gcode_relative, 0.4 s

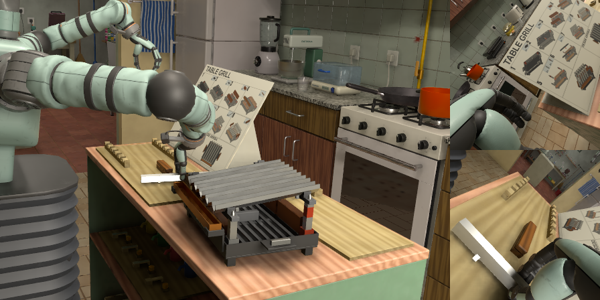R 434 -137 905, 0 -1 -100, 17 99 -1, 7, tips 13 28 105, 17 44 105, 3 52 105. L 509 370 1117, 0 -1 -100, -90 44 0, 40, tips 13 -13 104, 18 -65 105, 3 -66 105. Base. Camera -73 -1350 1340, 44 86 -27, 89 -45 4

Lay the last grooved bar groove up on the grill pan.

T1 G91 G1 X-0.3 Y-0.2 Z13.1 A0.0 B0.0 C0.0 S0.0
T1 M100 (thumb) 0.2 4.8 -1.1
T1 M100 (index) -0.2 -2.5 -1.4
T1 M100 (middle) -0.1 -1.0 -0.5
T2 G91 G1 X0.0 Y0.0 Z0.0 A0.0 B0.0 C0.0 S39.9
